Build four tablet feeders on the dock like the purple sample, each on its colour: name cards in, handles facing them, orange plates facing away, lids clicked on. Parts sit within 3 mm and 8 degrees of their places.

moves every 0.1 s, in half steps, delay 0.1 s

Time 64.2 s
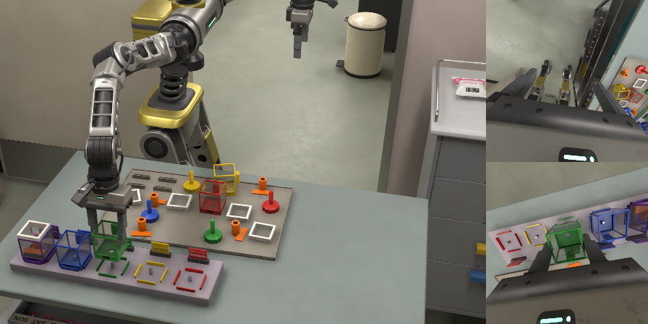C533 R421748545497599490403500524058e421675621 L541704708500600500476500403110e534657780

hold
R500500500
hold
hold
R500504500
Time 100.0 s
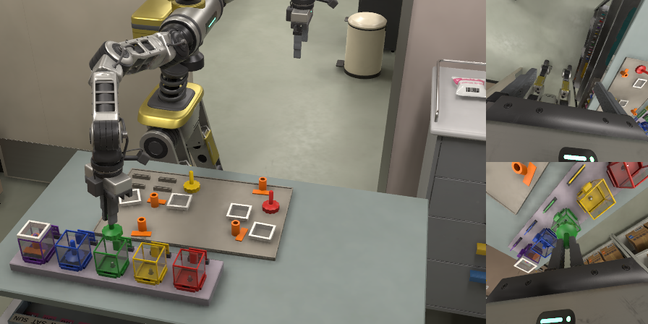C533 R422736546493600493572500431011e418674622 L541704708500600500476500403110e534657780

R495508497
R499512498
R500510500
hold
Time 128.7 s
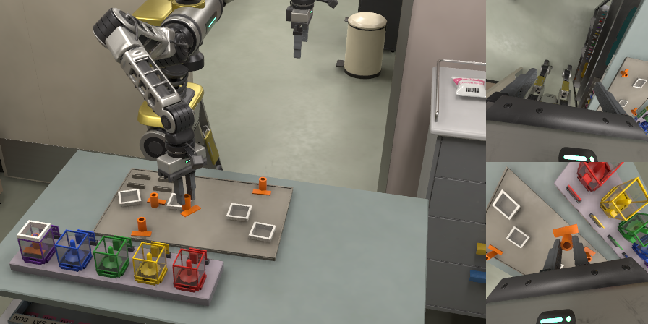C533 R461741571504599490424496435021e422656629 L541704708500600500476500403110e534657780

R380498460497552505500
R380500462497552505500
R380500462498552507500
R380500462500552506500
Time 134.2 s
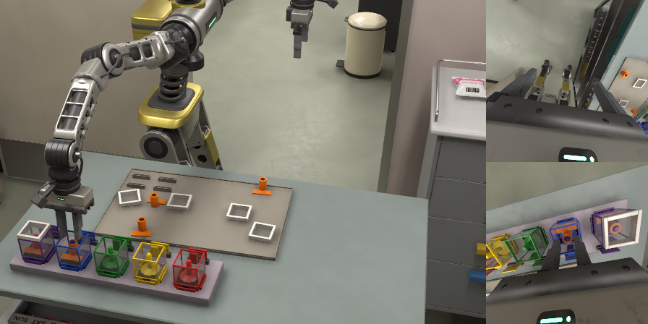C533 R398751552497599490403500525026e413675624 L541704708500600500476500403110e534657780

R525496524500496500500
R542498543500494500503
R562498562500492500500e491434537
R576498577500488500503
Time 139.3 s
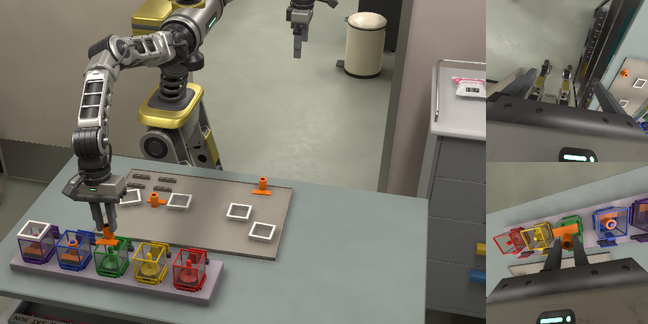C533 R421742546509599487404512524021e418670623 L541704708500600500476500403110e534657780

hold
R500512500
R500526500
R500526500
R498514501
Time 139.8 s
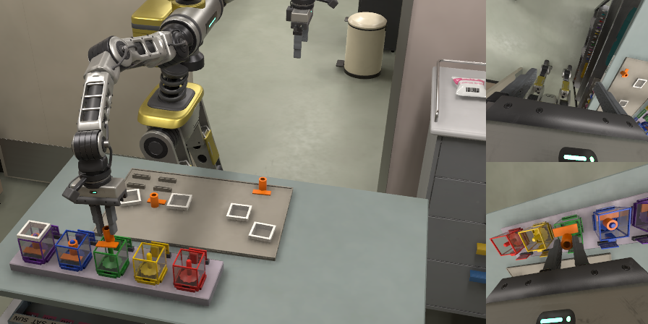C533 R421746546509599487404512524021e418672623 L541704708500600500476500403110e534657780

R496506501
R494504502
R494506500501500502500
R498506499501500504500
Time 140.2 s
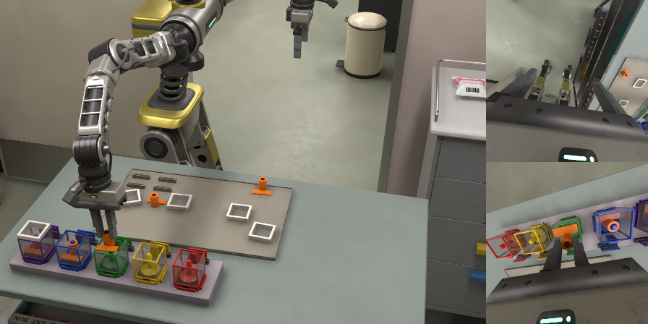C533 R420747546509599487404512524021e418672623 L541704708500600500476500403110e534657780

R501508498502500508500
R503512497503500512500
R506518498504500514500
R504524499504500514500
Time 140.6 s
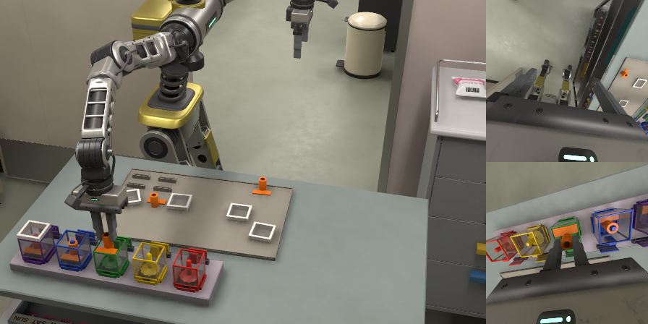C533 R420749546504599488403507524021e420674622 L541704708500600500476500403110e534657780

R502528499
R502530499
R500528500498500501500
R500524500
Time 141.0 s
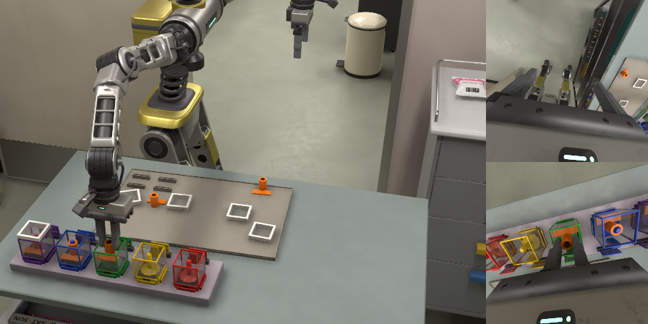C533 R421755546498599490403500524021e422676620 L541704708500600500476500403110e534657780

R500518500
R500512500
R500506500
hold
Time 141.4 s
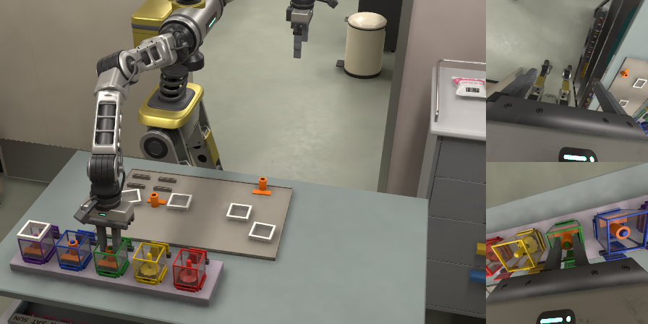C533 R421759546497599489403500524021e423678619 L541704708500600500476500403110e534657780

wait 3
R502502501
hold
hold
R500504500
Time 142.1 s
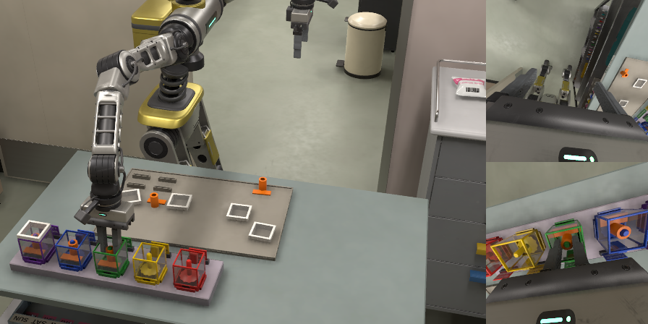C533 R421759546497599489403500524021e423678619 L541704708500600500476500403110e534657780

hold
R500504500500500500510
R500504500502500499505
hold
R499500498500500500500
hold
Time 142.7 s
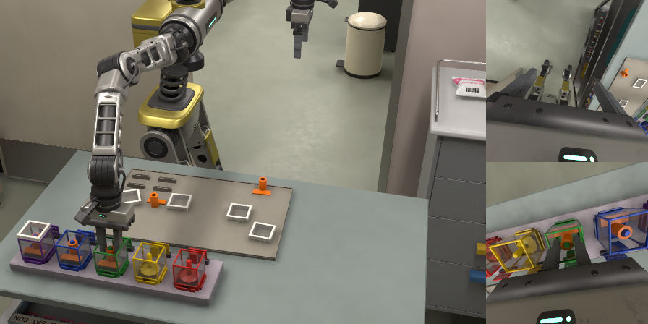C533 R421759546498599490403500524026e423679619 L541704708500600500476500403110e534657780

hold
hold
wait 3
R500498500
hold
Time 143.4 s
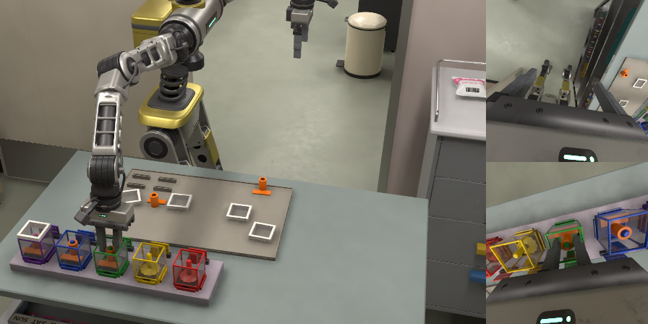C533 R421759546497599489403500524026e423679619 L541704708500600500476500403110e534657780

hold
hold
R500486500
R500472500
R500460500
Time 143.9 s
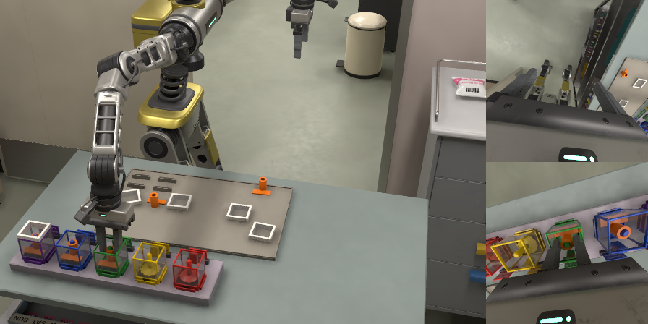C533 R421758546498599489403500524026e423678619 L541704708500600500476500403110e534657780

R501458502
R505468505
R511484511500500500503
R528496526
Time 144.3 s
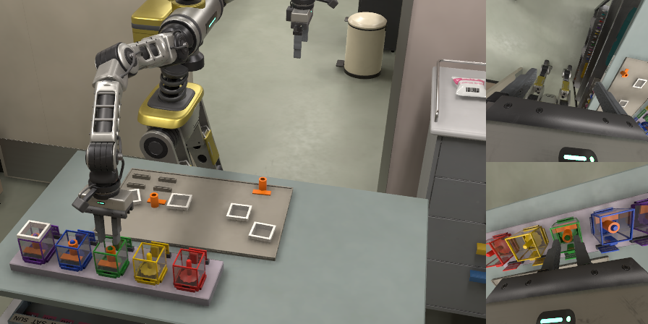C533 R421750546497599489403500524026e422673621 L541704708500600500476500403110e534657780

R544498542500498500503
R566500561e497442528
R582500575500498500503e504438530
R594500587
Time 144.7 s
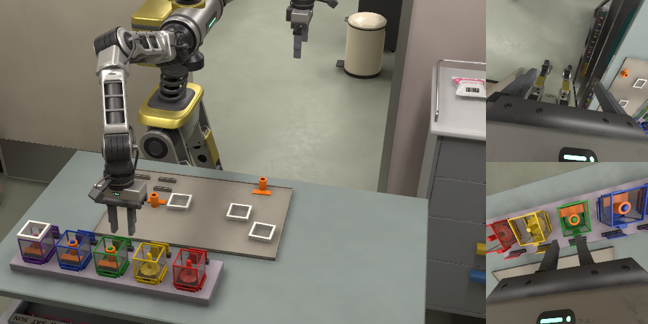C533 R430749555497599489403500523032e422664625 L541704708500600500476500403110e534657780

R599500592502496499503
R602500595
R600500595502498499500
R599502594502498499500
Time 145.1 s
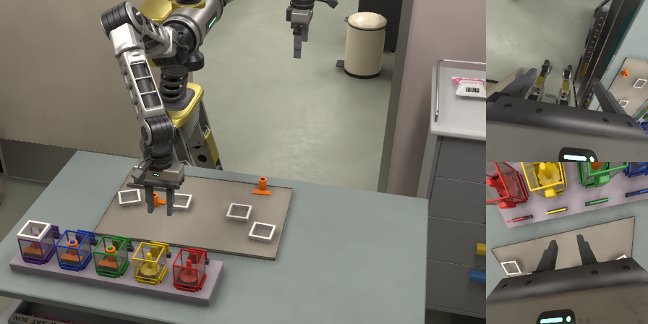C533 R451749574497599489402500521038e427651631 L541704708500600500476500403110e534657780

R599502594502496499500
R599502594e548476516
R599500594502498499500e526492505
R599500594502498499500e512508491
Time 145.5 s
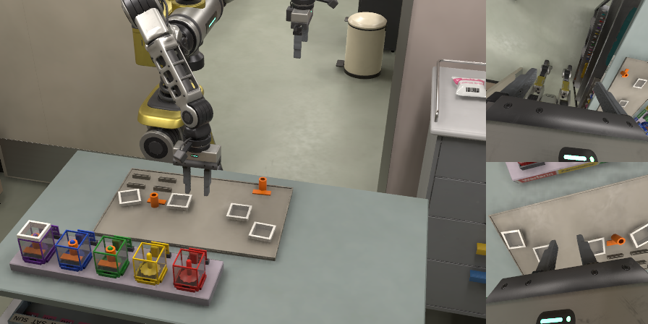C533 R472749594497599489402499519038e439643635 L541704708500600500476500403110e534657780

R599500592501498498500e511520478
R601502591501498498500e518532468
R598504590500498500500e545528474
R588516580500498500500e563528479
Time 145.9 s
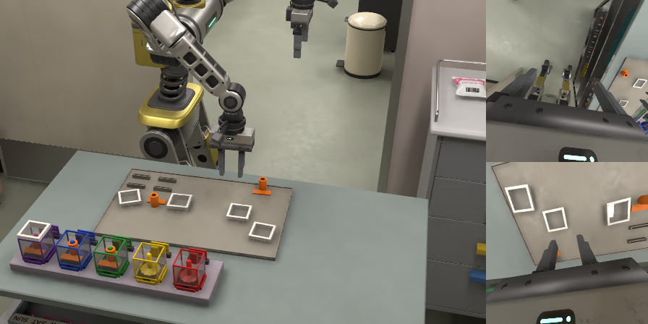C533 R493750614498599490401500517038e443646632 L541704708500600500476500403110e534657780

R576528569e570528483
R557542551e567528488
R538550533501500498500e557530489
R519544518e534530487
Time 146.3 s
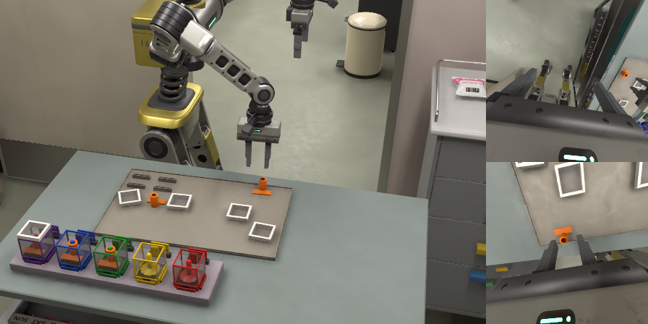C533 R509755628497599489401499516038e458652629 L541704708500600500476500403110e534657780

R507532504e513526486
R499516498e502516491
R499506498
R500500500
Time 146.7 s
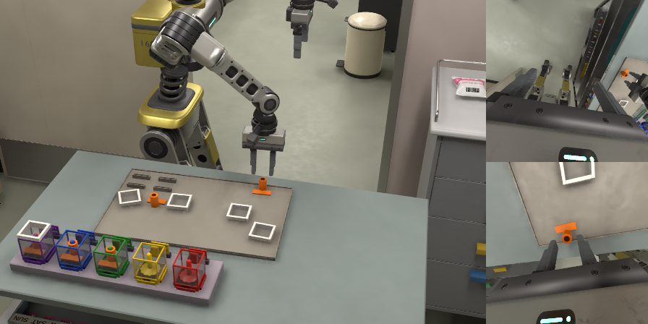C533 R512762631498599490401500516038e462657626 L541704708500600500476500403110e534657780

hold
R500500500
R500506500
R502514499
R502524499
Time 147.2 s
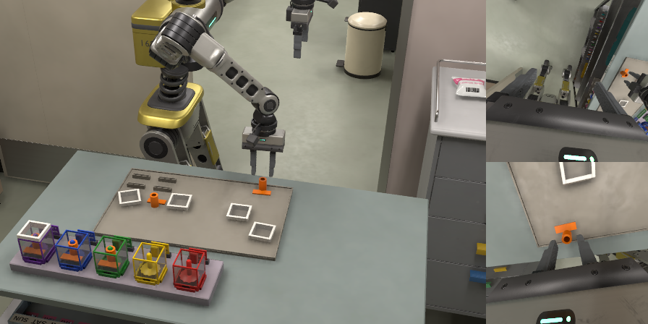C533 R512764631498599490401500516038e463657626 L541704708500600500476500403110e534657780

R500530500
R500528500
R500520500
hold
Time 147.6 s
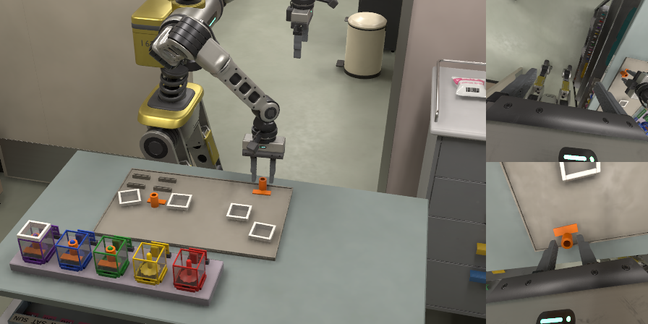C533 R512769631498599490401500516038e466660626 L541704708500600500476500403110e534657780

R500502500
hold
R500500500500500500479
hold
hold
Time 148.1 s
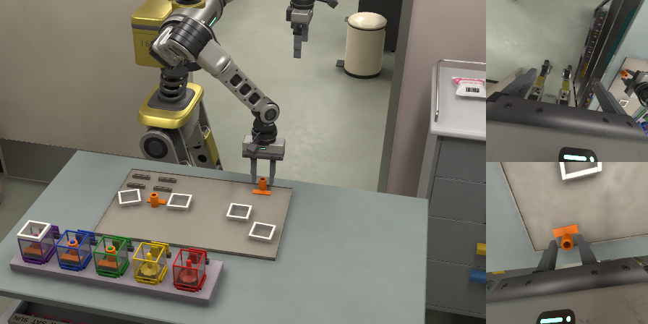C533 R512769631498599490401500516027e467660626 L541704708500600500476500403110e534657780

hold
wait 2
R500486500500500500504
R499468498
R491446488
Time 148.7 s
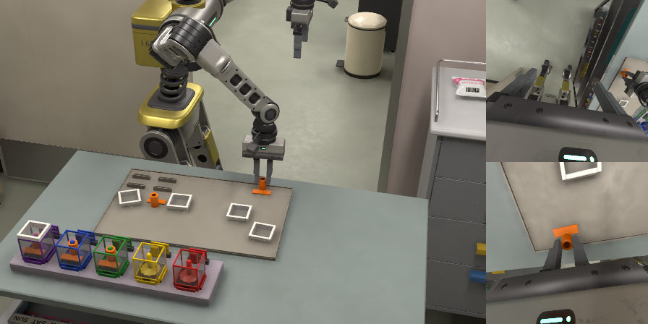C533 R512767630498599490401500516021e465659626 L541704708500600500476500403110e534657780

R478428473
R464416452499500498500
R449412435499502498500
R437424419499502498500
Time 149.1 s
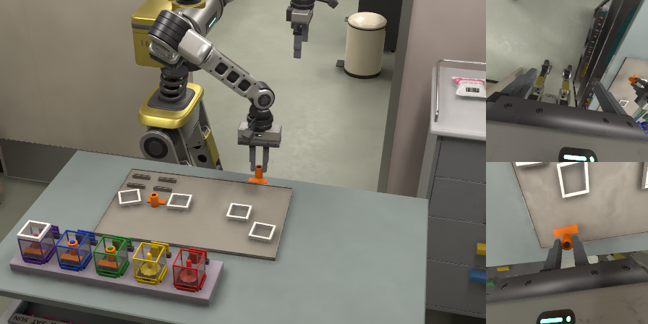C533 R508754625499599489401501516021e452655626 L541704708500600500476500403110e534657780

R430440407499502498500
R426462400498504499500
R423480396497504497500
R421494397
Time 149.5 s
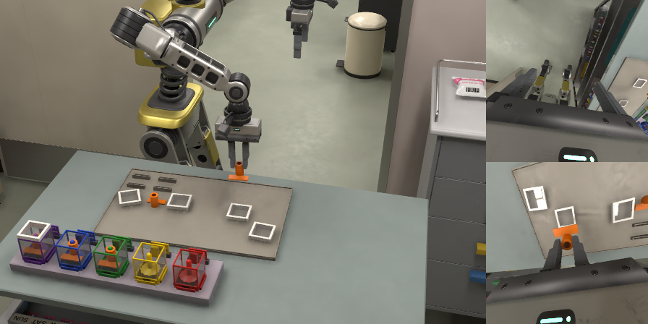C533 R492740604502599489402504518021e427654628 L541704708500600500476500403110e534657780

R423498396498502499500
R423500396497504497500
R423500398
R423500398497502497500
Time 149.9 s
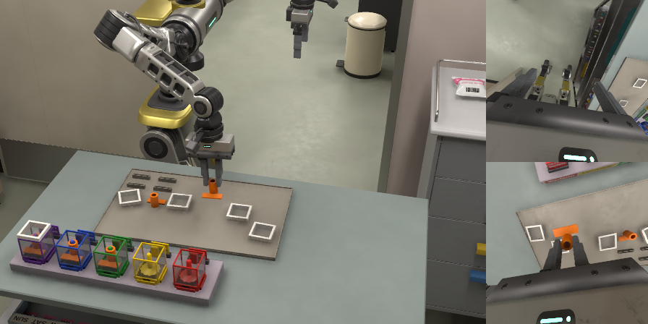C533 R477740585504599489402507520021e421657629 L541704708500600500476500403110e534657780

R426500400497502497500
R426500400497504497500
R426500400
R429500405498502499500
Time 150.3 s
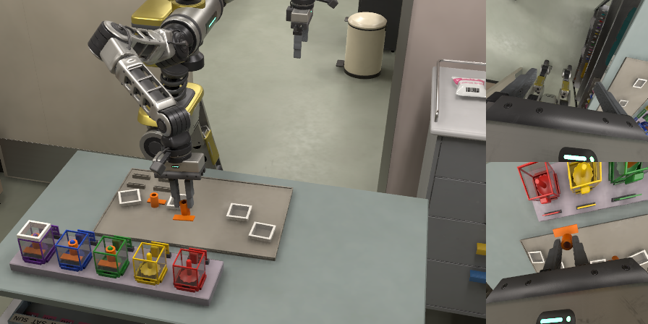C533 R461740563507599488403510522021e418664626 L541704708500600500476500403110e534657780

R435500412497502497500
R445498428
R459500447
R475500469498502501500
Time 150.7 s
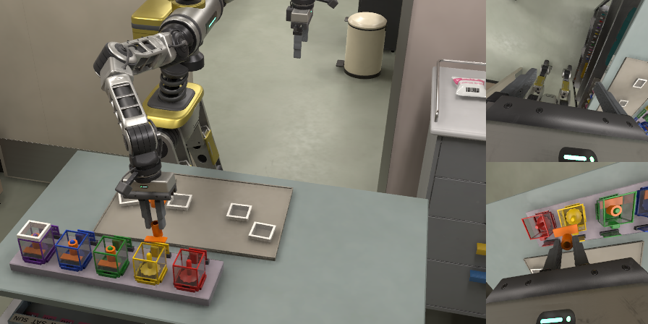C533 R448740545509599487403512523021e422675620 L541704708500600500476500403110e534657780

R488502485
R496506493
R499514498
R502510499
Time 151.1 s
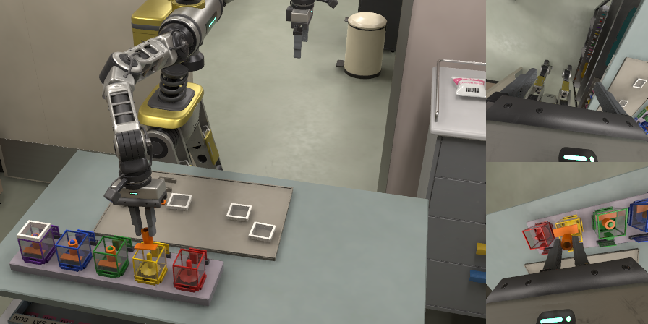C533 R444741540509599486404512524021e424680618 L541704708500600500476500403110e534657780

hold
hold
hold
R500514500
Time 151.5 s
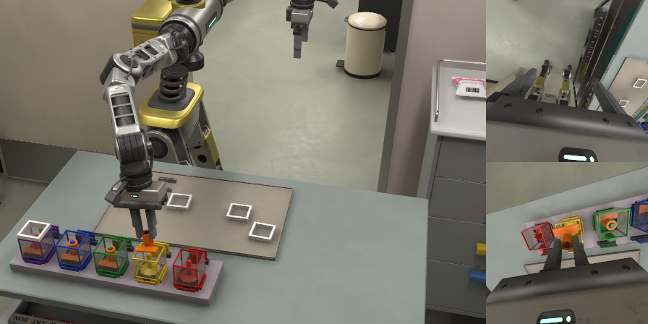C533 R444742540509599486404512524021e424680618 L541704708500600500476500403110e534657780

R500526500
R500524500
R500514500
R496508501
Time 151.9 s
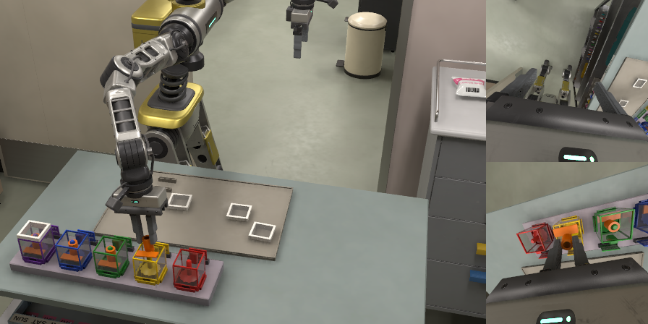C533 R444746540509599486404512524021e424681618 L541704708500600500476500403110e534657780

R494506502
R496504499501500502500
R499506498501500504500
R502510499502500508500
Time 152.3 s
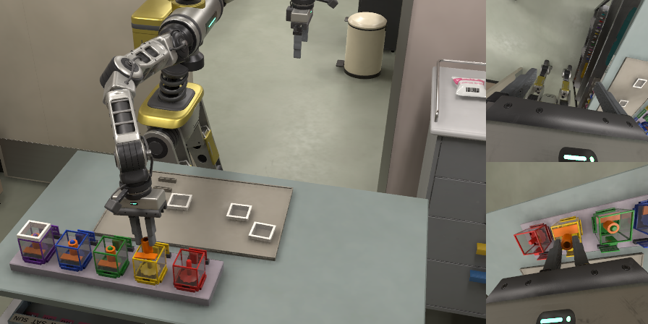C533 R443747540508599486403511524021e424682618 L541704708500600500476500403110e534657780

R504512499503500512500
R506516498504500514500
R504522499504500514500
R502528499
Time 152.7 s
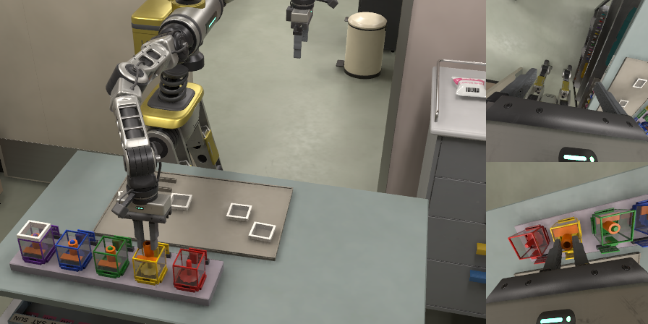C533 R444750540500599488403503524021e428685616 L541704708500600500476500403110e534657780

R500532500
R499528498
R500524500
R500518500
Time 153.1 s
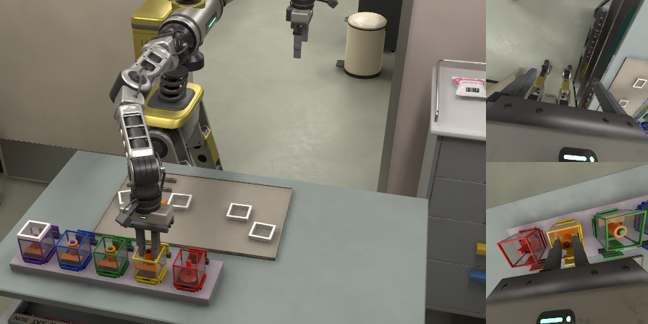C533 R444756540498599489403501524021e430689615 L541704708500600500476500403110e534657780

R500512500
hold
R500502500
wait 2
R500502500501500502510
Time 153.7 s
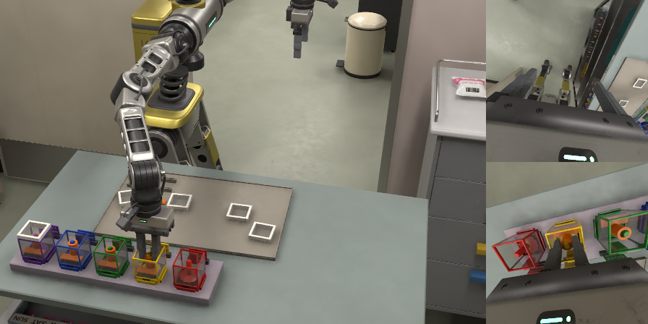C533 R444758540498599489403501524021e430691615 L541704708500600500476500403110e534657780

R500502500501500502505
R500502500500500500500
hold
hold
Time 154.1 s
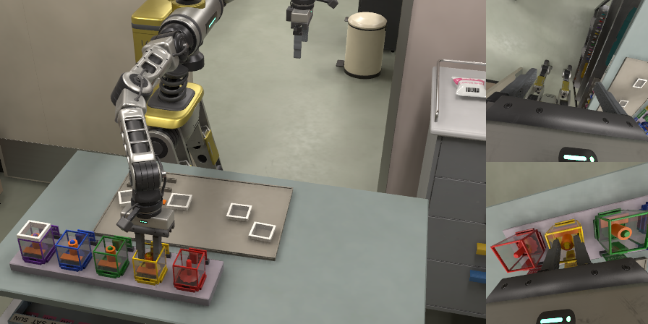C533 R444759540497599489403500524026e430691615 L541704708500600500476500403110e534657780

hold
R500486500
R500470500
R500456500
R501452502
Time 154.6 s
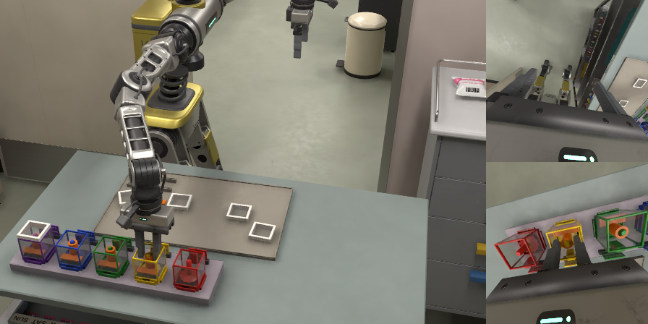C533 R444756540497599489403500524026e430689615 L541704708500600500476500403110e534657780

R500464516502500499500
R497480536506500498503
R494494564510498497500
R493498589514498496503
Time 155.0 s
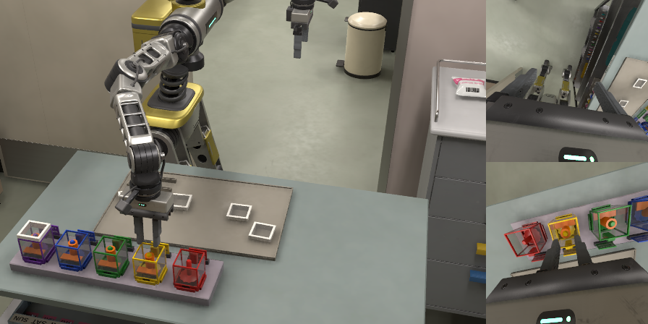C533 R444748545498600491403500523029e424678619 L541704708500600500476500403110e534657780

R489500613515500496500
R489500629517500495503e444432552
R489500636519498495500e447442556
R489500636522498496503e455450556
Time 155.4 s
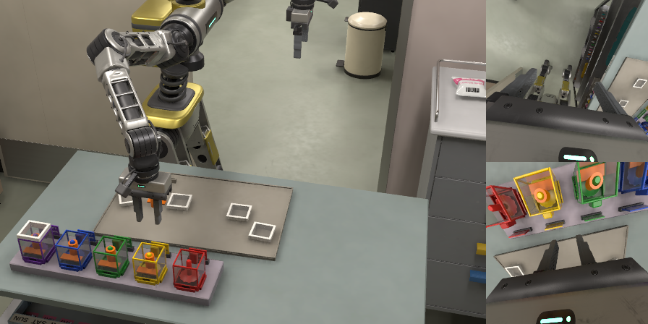C533 R442749566500600500403500523035e415666627 L541704708500600500476500403110e534657780

R489500636522498496500e461454554
R490504633519498495500e464462553
R493516620517498495500e472474543
R494530601516498498500e482488526
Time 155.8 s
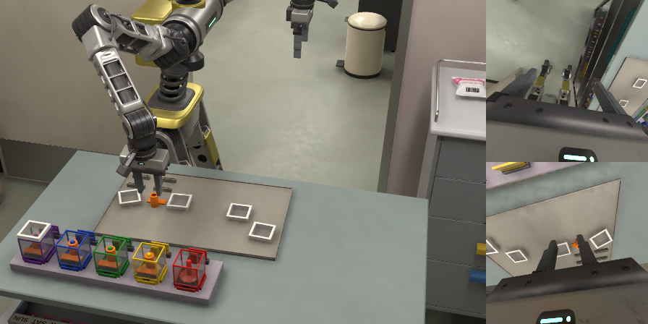C533 R439749595504599515402500522038e406656638 L541704708500600500476500403110e534657780

R495544574512498499500
R497552551508498498500
R499546527
R498532509
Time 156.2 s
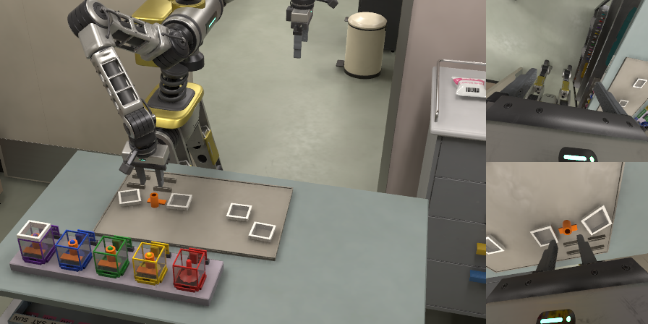C533 R438758612505597523402500521038e404655641 L541704708500600500476500403110e534657780

hold
R499504498
hold
hold
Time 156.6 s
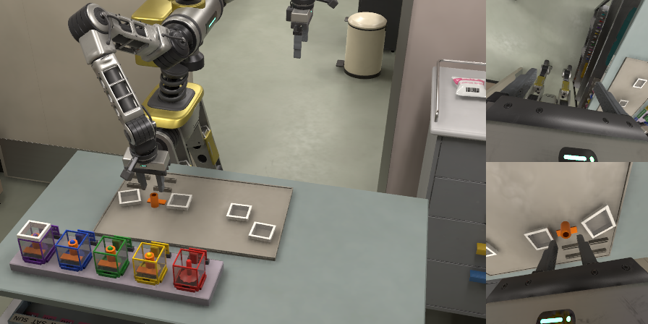C533 R438762613505597523402500520038e404656639 L541704708500600500476500403110e534657780

hold
R501506498
R501516498
R500526500
R500530500
R500526500
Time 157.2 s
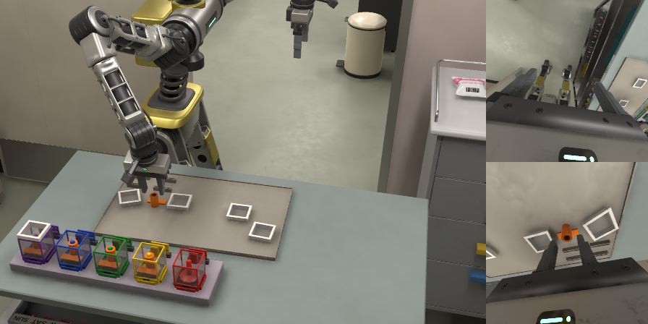C533 R438765613505597524402500520038e405658637 L541704708500600500476500403110e534657780

R500518500
R498510501
hold
hold
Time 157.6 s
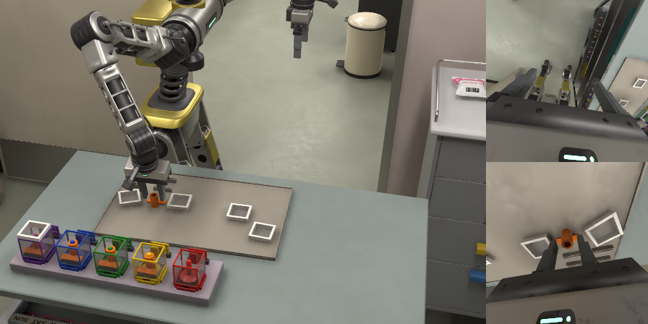C533 R438769613505597523402500520038e406660635 L541704708500600500476500403110e534657780

R502500499500500500479
hold
R500500500
hold
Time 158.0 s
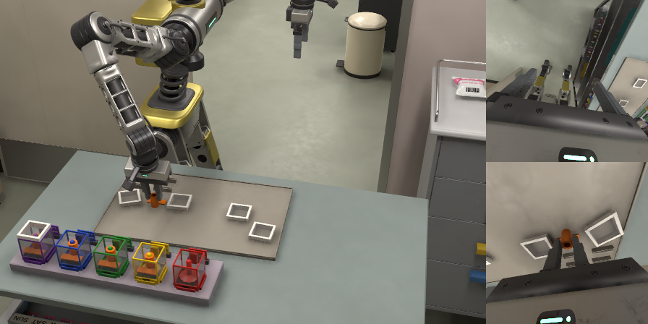C533 R438769613505597523402500520021e406660635 L541704708500600500476500403110e534657780

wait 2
R500486500500500500504
R499468498500498500500
R502444491501488502500
R507428481501476502500e491482521
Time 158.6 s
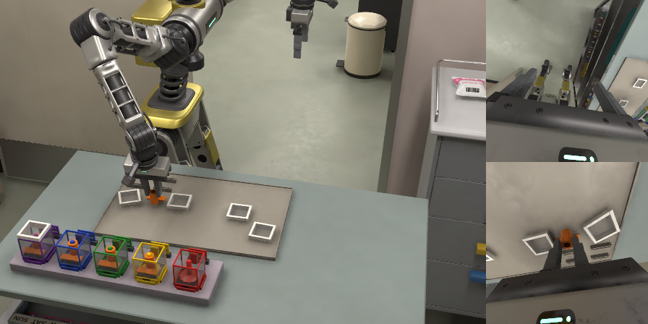C533 R438763612504597524401500517021e406657638 L541704708500600500476500403110e534657780

R511416464501458502500
R516414450501442502500
R518424442501432502500
R520440437501424502500
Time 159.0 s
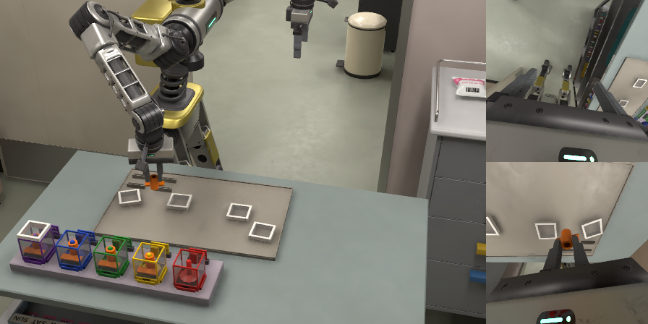C533 R441745602493597523402498478021e406656639 L541704708500600500476500403110e534657780

R521464432501422502500
R521484430499422502500
R521496430497422503500
R523498430496422501500
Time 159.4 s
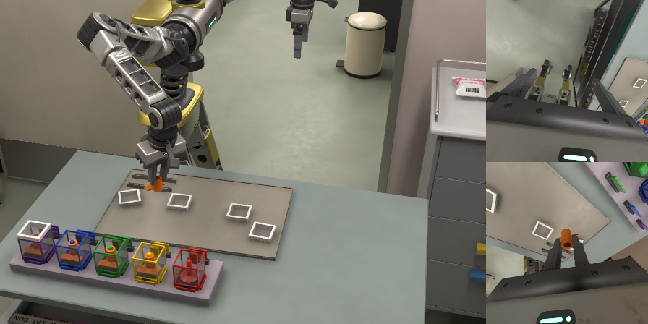C533 R445740590482597516425497434021e411660633 L541704708500600500476500403110e534657780

R523500432496422501500
R523502430496422501500
R525502429496422501500
R527500429498422501500
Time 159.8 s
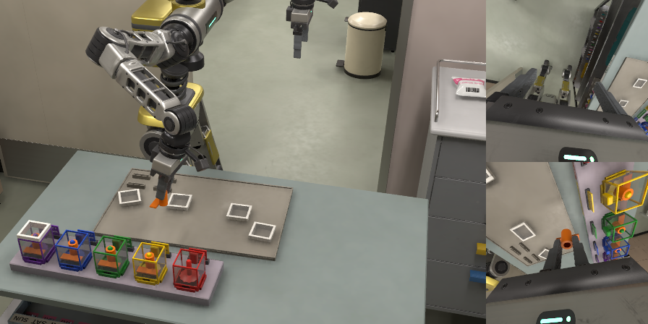C533 R450740575475597501473494404021e416666626 L541704708500600500476500403110e534657780

R527500429496420499500
R527500431496420499500
R527500431496422499500
R529500430498422499500
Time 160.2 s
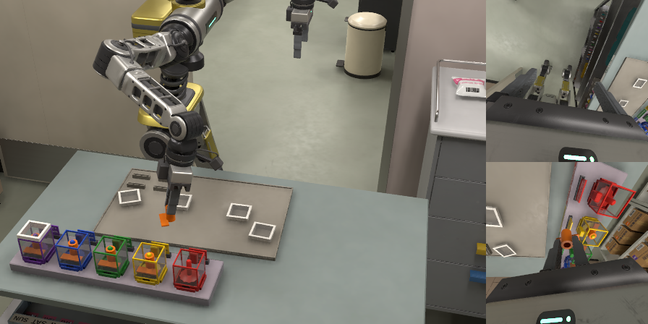C533 R456740560479597485530492405021e420672622 L541704708500600500476500403110e534657780

R531500432498422499500
R530500434497422497500
R530500434497422497500
R531498436497426497500
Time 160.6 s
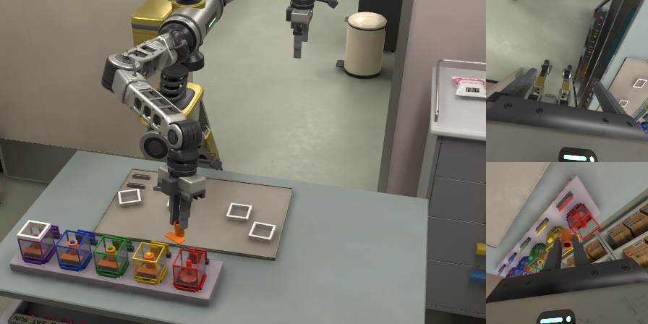C533 R462740545493597476576490436021e424680618 L541704708500600500476500403110e534657780

R525500448498438499500
R519502462498452499500
R510502477498470501500
R505504488500486500500
